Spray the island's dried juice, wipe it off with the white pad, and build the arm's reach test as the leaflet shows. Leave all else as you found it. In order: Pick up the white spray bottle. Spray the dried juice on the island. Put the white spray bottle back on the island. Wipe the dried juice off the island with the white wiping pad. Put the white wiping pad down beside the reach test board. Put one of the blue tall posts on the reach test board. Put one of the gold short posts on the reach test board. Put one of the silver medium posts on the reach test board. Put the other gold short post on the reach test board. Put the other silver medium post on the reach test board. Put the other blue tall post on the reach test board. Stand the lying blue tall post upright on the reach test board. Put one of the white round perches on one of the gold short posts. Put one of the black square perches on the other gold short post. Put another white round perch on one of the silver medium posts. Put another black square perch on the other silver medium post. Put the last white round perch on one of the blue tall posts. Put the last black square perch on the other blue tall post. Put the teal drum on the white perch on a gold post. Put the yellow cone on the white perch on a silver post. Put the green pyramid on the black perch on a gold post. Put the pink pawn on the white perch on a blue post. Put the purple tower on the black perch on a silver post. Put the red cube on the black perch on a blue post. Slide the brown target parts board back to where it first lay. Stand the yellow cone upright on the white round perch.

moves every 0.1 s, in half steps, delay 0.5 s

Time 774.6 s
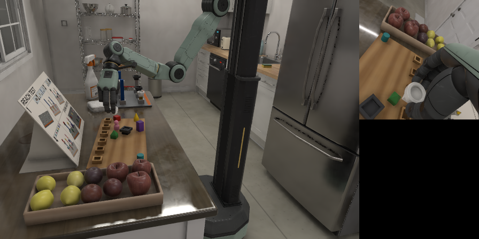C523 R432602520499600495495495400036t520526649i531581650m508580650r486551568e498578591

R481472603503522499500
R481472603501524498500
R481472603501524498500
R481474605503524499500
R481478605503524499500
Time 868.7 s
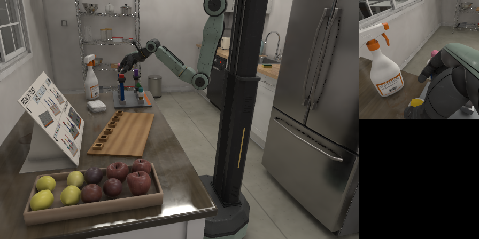C523 R417593651442577472457500590036t520518649i520594650m508553590r487548580e538595624

R500518500493488515500t501510499i501491499m500500497r500500497
R500518500491488514500t500501500i500499500m499500500r499500500
R502512501493490510500t500505499i500494499m500500499r500500499
R502508501496494507500t499496501i499504501m500500502r500500502
R500504500
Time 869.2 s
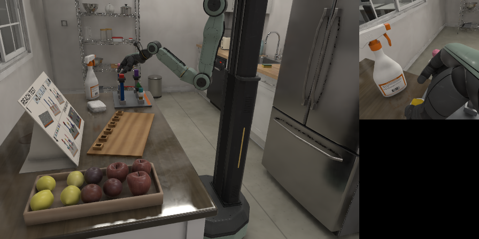C523 R417594651440573468453500588030t520522649i520590650m508553589r487548580e541596623

R500502500499500502500r500500501
hold
hold
R500506500500498500500
R500514500
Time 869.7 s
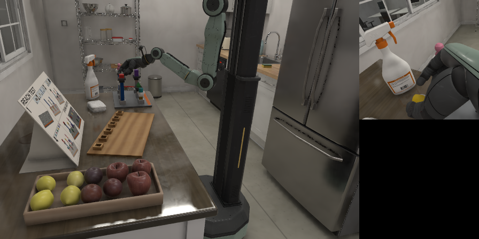C523 R417597650436564458445500583022t520527648i520585649m508552588r486548579e547596622

R499518502500498500500
R499516502500498500500
R500516500
R500516500
R500510500
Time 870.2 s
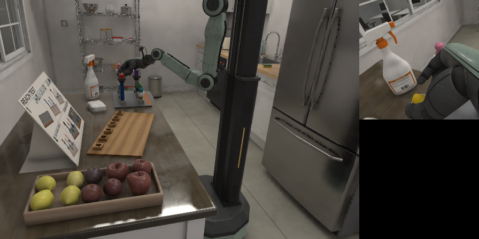C523 R417598650436563457444499583028t519524649i519589650m508552590r486548580e548596621

hold
hold
hold
hold
hold
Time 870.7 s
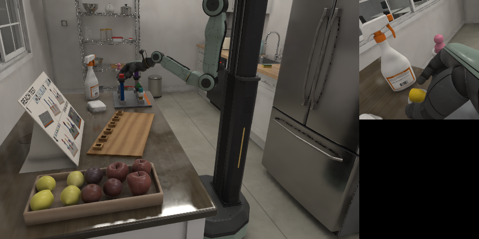C523 R417603651436563456443500582028t519524649i519589650m508552590r486548580e549596621

R503500499
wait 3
Rt500506500i500495500
Rt500507500i500493500
Rt500507500i500493500
Rt500506500i501493500
Rt500505500i501493500
Rt500505500i501493500
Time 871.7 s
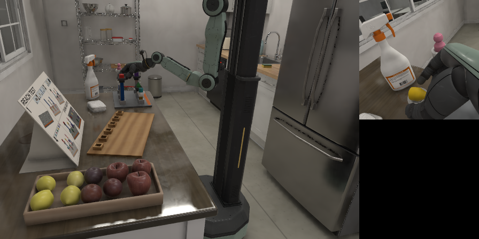C523 R417603650436563456443500582028t519524649i519589650m508552590r486548580e549596621

Rt500505500i501493500
Rt500503499i500496499
Rt501507498i501493498m500500498r500500498
Rt501511496i502489496m500499496r500500496
Rt501513496i502488496
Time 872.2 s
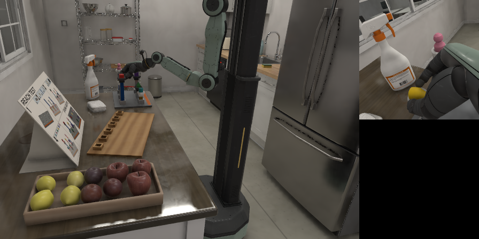C523 R417603650436563456443500582013t519534649i520579651m508552590r486548580e549596621

Rt501512497m500500496r500500496
Rm500500496r500500497
Rm500500496r500500497
Rm500500496r500501497
hold
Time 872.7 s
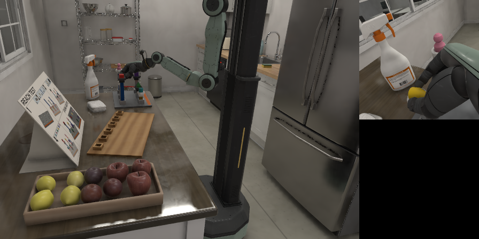C523 R417603650436563456443500582009t520536649i521576651m508552588r486548578e549596621

Rm500500496r500501497
hold
Rm500501497r500501497
hold
hold
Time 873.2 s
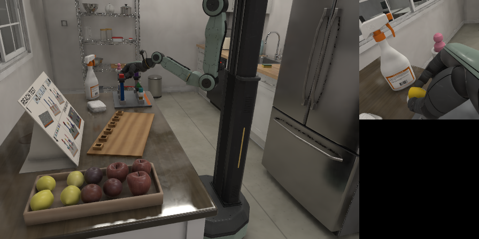C523 R417603650436563456443500582009t519536649i521576650m508552581r486549573e549596621

R500490500m500501499r500501499
R500478500
R500474500
R500478500
R500484500
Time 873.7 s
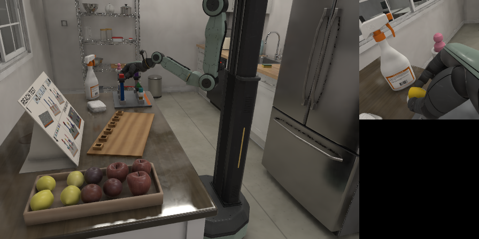C523 R417603650436563456443500582010t519536649i521576650m508553577r486551568e549596621

hold
hold
hold
R498498499506496496500
R496496499512494489500
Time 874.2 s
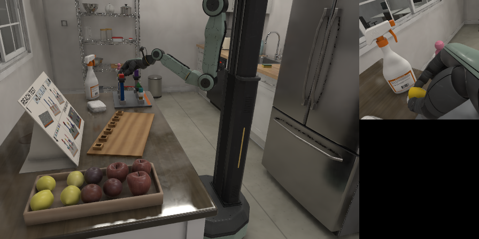C523 R417598651436563456443500582010t519536649i521576650m508554576r486551567e548596621

R497494497518492485500
R497496497523490480500
R495496496526490479500
R495496496526490479500
R495496496526490479500
R495496496526490479500
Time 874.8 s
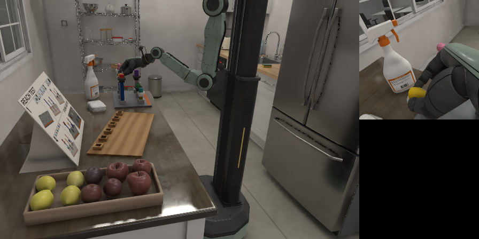C523 R417598650440568458441498581010t519536649i521576650m508554576r486551567e545596622

R496496494526488479500
R496498494526488479500
R496498494526490479500
R494498494526490479500
R494498494526490479500
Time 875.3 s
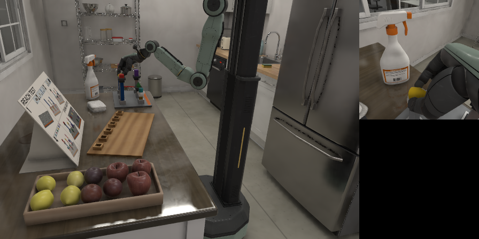C523 R416597650458586471433492574010t519536649i521576650m508554576r486551567e535595625

R496498494526488479500
R496500494526488479500t502512497
R496502494526490479500
R496500494526490479500
R496500494526490479500
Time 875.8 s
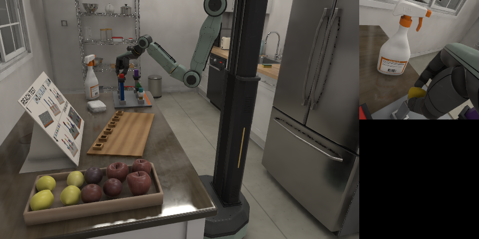C523 R416597650479597491424490564010t519536649i521576650m508554576r486551567e524593625

R496502494526490479500
R496502494526490479500
R496502492526490479500
R496504492526490479500
R496504494525490481500
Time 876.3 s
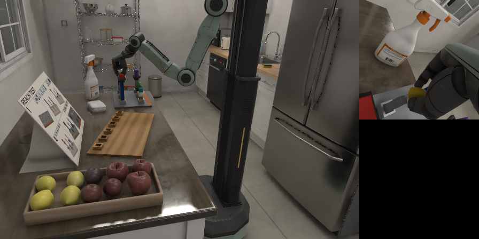C523 R416598649500599515416492553010t520536649i521576650m508554576r486551567e515590623

R497504495523490482500
R499508496518492485500
R499510497512494489500
hold
hold
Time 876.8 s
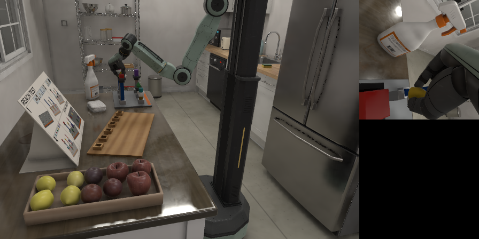C523 R415598649517590540410498543010t520536649i521576650m508554576r486551567e509588619

R500500500
hold
hold
R500494500497502503500
R501490503491504508500
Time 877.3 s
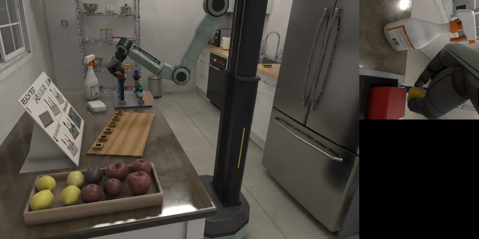C523 R415600648525581554407503537010t520536649i521576650m508554576r486551567e507587617

R503490503486506512500
R503494505481508515500
R503496505477510518500
R504496506477510518500
R504496506479508519500
R503496505479508519500
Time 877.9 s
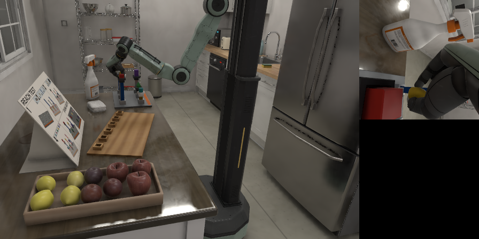C523 R415599648523583551408502539010t520536649i521576650m508554576r486551567e507587617

R503498505477510518500
R504498506478510516500
R504498506478508516500
R504498506477508518500
R505498504479510519500
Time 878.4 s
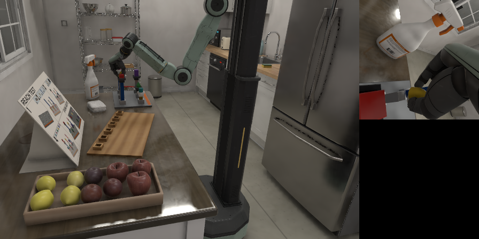C523 R415598649511594531412495546010t520536649i521576650m508554576r486551567e511589621

R505498504479510519500
R504500506477508518500
R503500505477508518500
R503502505479510519500
R505500504479510519500
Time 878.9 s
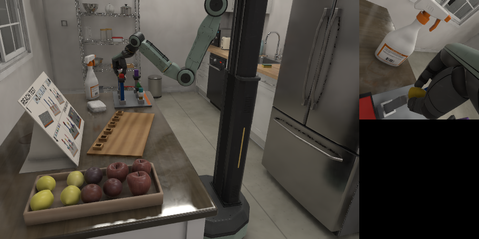C523 R416598649496599510417492555010t520536649i521576650m508554576r486551567e517591624

R505500504477508518500
R505502504477508518500
R505502504477508518500
R505502504479510519500
R505502504480510517500
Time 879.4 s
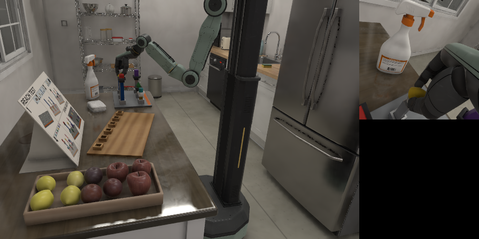C523 R416597650478597490424490565010t520536649i521576650m508554576r486551567e524593626

R503502503477508518500
R503504505477510518500
R505506504479510519500
R505504504479508519500
R506504502480508517500
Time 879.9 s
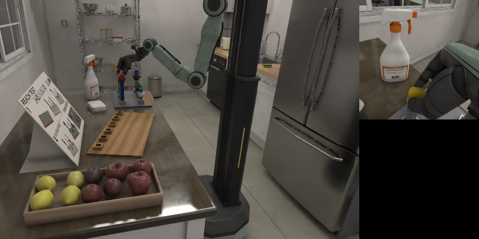C523 R416597650461588473432492573010t520536649i521576650m508554576r486551567e534595625

R504502501483508513500
R502502501489506509500
R499502502494502504500
R500502500t503512497
hold
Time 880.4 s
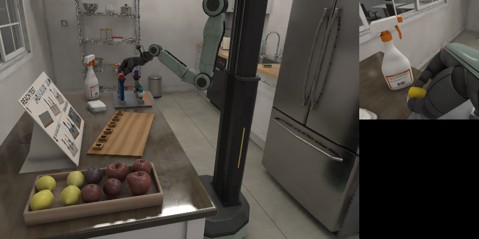C523 R417598650444572460439497579010t520536649i521576650m508554576r486551567e543596623

hold
R501502503
R503504503
R501506503
R500508500
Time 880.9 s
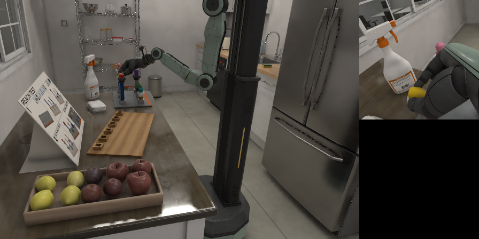C523 R417598651437564456443500582010t520536649i521576650m508554576r486551567e547596622

R500508500
R500506500
R500506500
R500508500
hold
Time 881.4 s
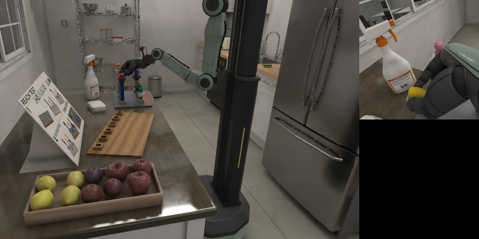C523 R417599651437564456443500582010t521535649i521576650m508554576r486551567e547596622

hold
hold
R500504500
R500508500t500512497
R501510498
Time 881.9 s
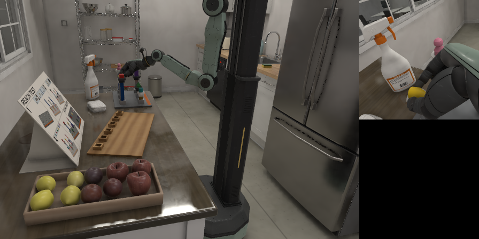C523 R417601651437564456443500582010t521535649i521576650m508554576r486551567e548596621

R501508498
R503504499500506500500
R503502499500510500500
R503500499500514500500
R501498496500518500500
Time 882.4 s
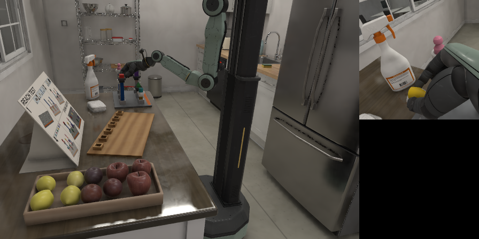C523 R417602651437564456443500582010t520535649i521576650m508554576r486551567e548596621

R501498496500522500500
R501498496500522500500
R501498496500520500500
R501498496500520500500
R502498494500522500500
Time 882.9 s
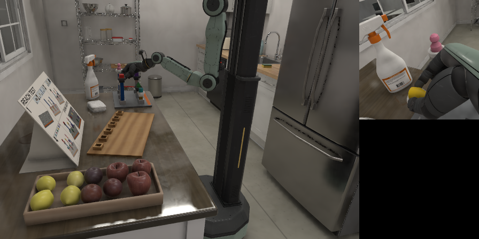C523 R417603651433564462450500587010t520536649i521576650m508554576r486551567e550596620

R502498494500522500500
R501498496500520500500
R499500496500520500500
R499498496500520500500
R499496496500520500500
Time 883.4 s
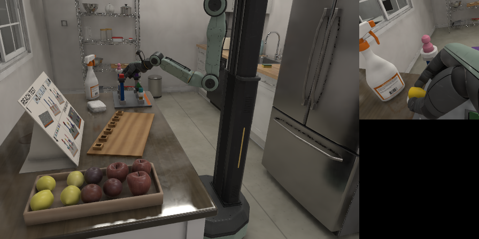C523 R418602651427564476469500595010t520536649i521575650m508554576r486551567e552596620

R499496496500520500500
R501498496500520500500
R501498498501516498500
R499498497500510500500
R499500497500506500500
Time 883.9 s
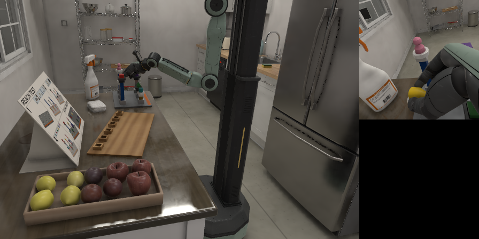C523 R418602650423563491489500599010t520536649i521575650m508554576r486551567e550596621

R500500500
Rt503512497
hold
hold
R500496500
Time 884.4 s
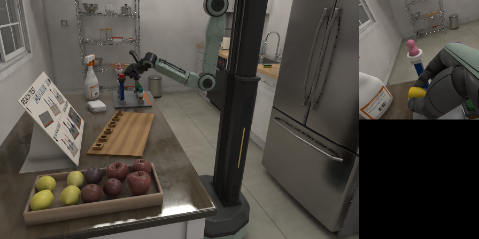C523 R418601650423563503504500600010t519536649i521575650m508554576r486551567e545596621

R500492500
R500488500
R500486500
R500484500
R500484500
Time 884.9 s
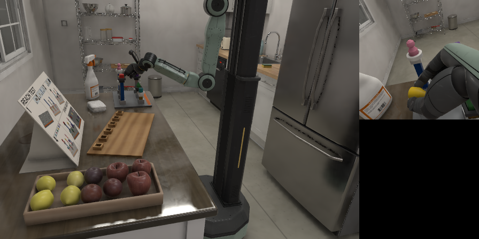C523 R418601650423564504504500600010t520536649i521575650m508554576r486551567e545596621

R500488500
R500492500
R500494500
hold
hold
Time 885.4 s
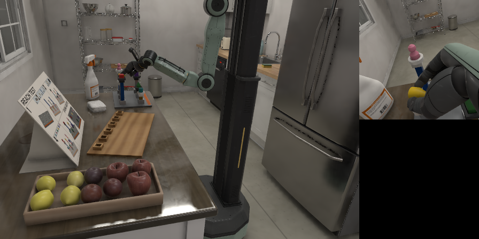C523 R418597650423564503504500600010t521536649i521575650m508554576r486551567e544596621

hold
R498496499502496494500
R497490501504492487500
R497490501509488480500
R494494500510484474500
R493498502512484470500
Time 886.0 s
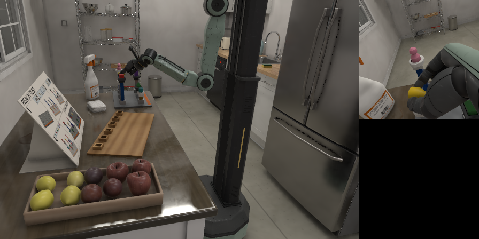C523 R418596650423564503504500600010t521536649i521575650m508554576r486551567e543596621

R493498502512484470500
R494498500512482470500
R494498500512482468500t500512497
R494498500514484469500
R494498498514484471500
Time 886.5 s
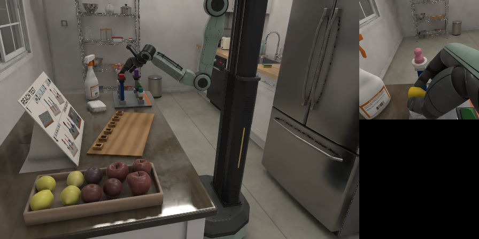C523 R417595650433574501495494600010t521536649i521575650m508554576r486551567e538595621

R492498498512482470500
R492498498512482470500
R494500498512484470500
R494500498512484470500
R492500498512482470500
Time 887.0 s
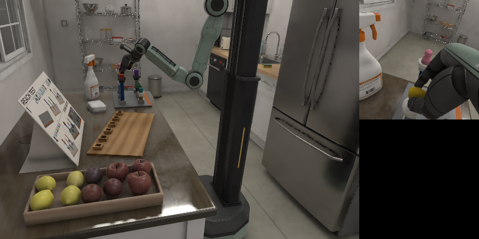C523 R417595650457590502476486596010t519536649i521575650m508554576r486551567e526593621

R492500498512482470500
R492500498512484470500t503512497
R495502496512484470500
R495502496514482471500
R493502496513482473500
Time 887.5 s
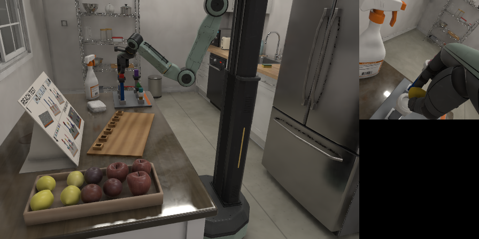C523 R416595650484598508456486589010t519536649i521575650m508554576r486551567e515590621

R493504496511484472500
R493504496512484470500
R495504496512484470500
R495504496511484472500
R497502497510484476500
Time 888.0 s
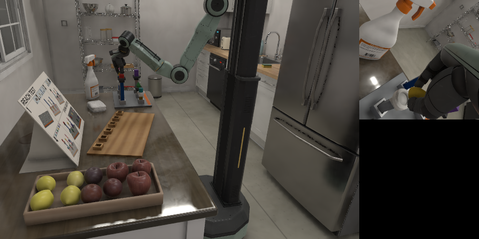C523 R415596650511597520438491578010t520536649i521575650m508554576r486551567e505586620

R497504495508488482500
R499510497506494489500
R500514500
R500510500500498500500
hold
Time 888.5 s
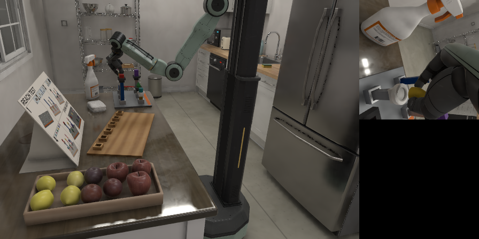C523 R415596649534588534426503567010t520536649i521575650m508554576r486551567e497582617

hold
R500504500
R500506500
R501508498497500501500
R501508498
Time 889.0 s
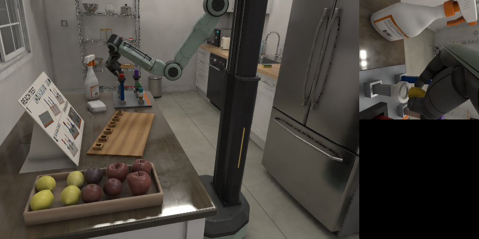C523 R415599649540583540422507562010t520536649i521575650m508554576r486551567e496581617

R500508500
R500508500
R500508500
R500508500
hold
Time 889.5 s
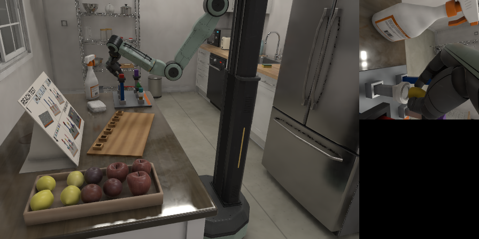C523 R415600649539583539422508562010t520536649i521575650m508554576r486551567e497581617

hold
hold
Rt501509498i501491498
R500502500t500503499i500497499
Rt500499500i500501500
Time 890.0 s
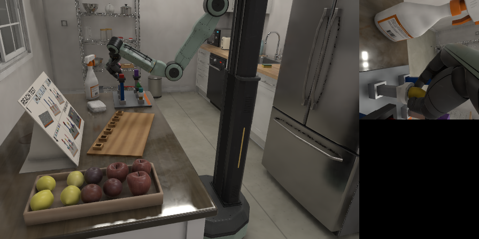C523 R414602649539584539422508562010t520536649i521575650m508554576r486551567e497582617

hold
Rt500499500i500501500
Ri500501500
Rt500497500i500503500
Rt500494500i499507500m500499503r500499503
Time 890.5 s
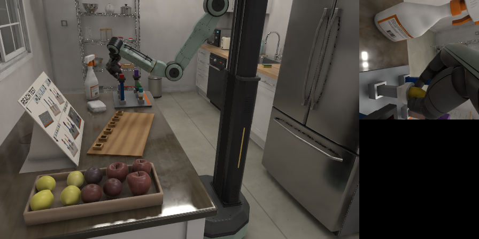C523 R414602649539584539422507562010t520535649i521576650m508554576r486551567e497582617

Rt500495500i499508500m500500505r500497507
Ri499507500m500499509r500497508
Ri500501500m500499509r500499507
Rm500499505r500500505
Ri500498500m500500504
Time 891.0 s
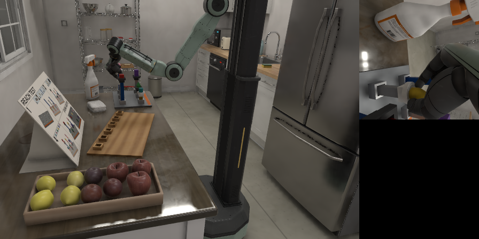C523 R414602649539584539422507562013t520533649i521578650m508554576r486551567e497582617

Rr500500502
Rm500500503
R500498500
hold
R500496500
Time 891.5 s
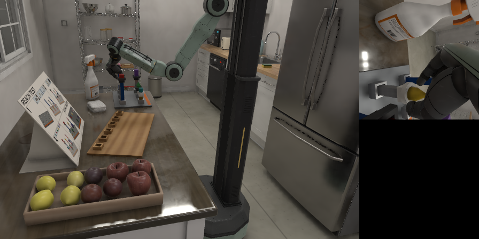C523 R415602649539584539422508562021t520528649i520585650m508552586r486548578e498582617

hold
R500498500
hold
hold
R500478500t500496500i500503500
R500452500t500493500i500507500
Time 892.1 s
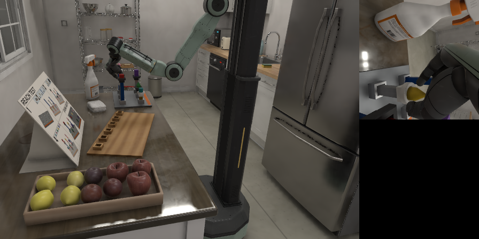C523 R414602649539584539422508562021t520528649i520584650m508552590r486548579e497582617

R499432497t500490500i500510500
R496420494497500503500t500489500i500511500
R491414482494498513500t500490500i500510500
R486416472488496524500
R488428465486494529500
R491438462486494529500
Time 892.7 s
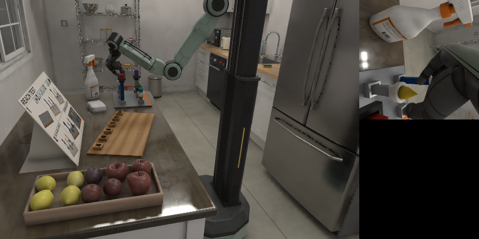C523 R414595649539584539422507562028t520523649i520589650m508552590r486548579e496581617

R496448459486494529500
R499456458484494529500
R506466456484494529500
R512474451486494531500
R521490448486496529500
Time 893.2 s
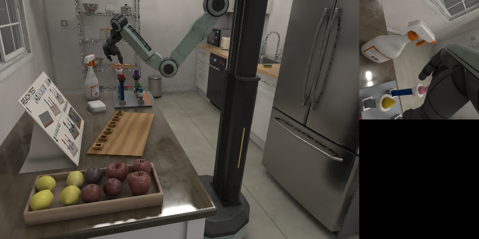C523 R411573642520593532419497559045t520512649i520601650m508552590r486548579e490577615

R526506452488496524500
R521524467493496515500
R511532485496498507500
R503522497
R500508500
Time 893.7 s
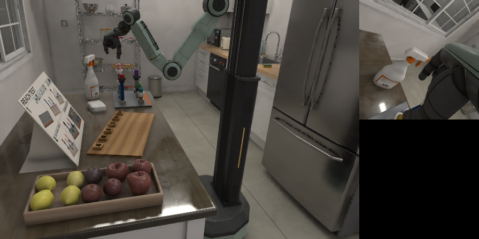C523 R411563628490598519419481555045t520512649i520601650m508552590r486548579e494580613

hold
hold
hold
hold
hold
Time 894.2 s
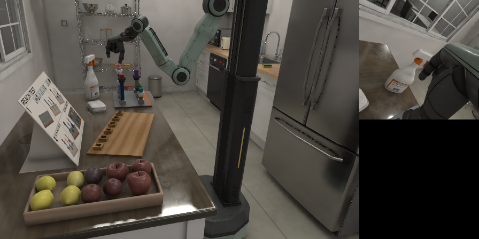C523 R414568622480597514420475555045t520512649i520601650m508552590r486548579e506586612

hold
hold
hold
hold
hold
